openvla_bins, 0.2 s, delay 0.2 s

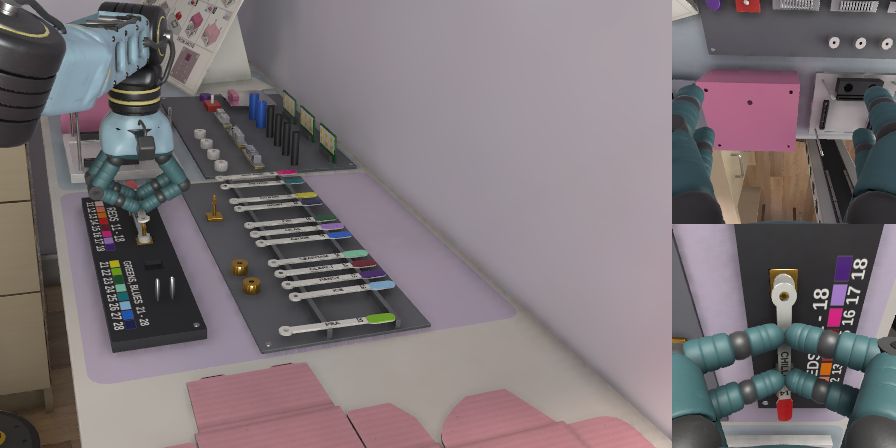R -246 -15 929, -8 90 43, -92 9 -37, 0, tips 19 -8 108, 19 8 109, -19 8 109, -19 -8 108. L -273 -400 1240, -8 90 43, 38 42 -82, 112, tips 19 66 131, 19 -66 131, -19 -66 131, -19 66 131. Base. Camera 1216, 8 -90 -43

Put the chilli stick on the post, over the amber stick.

128 133 131 128 128 128 0 128 128 128 128 128 128 128 128 129 128 127 129 128 128 128 128 128 128 255 128 128 128 128 128 128 128 128 128 128 128 128 128 128 128
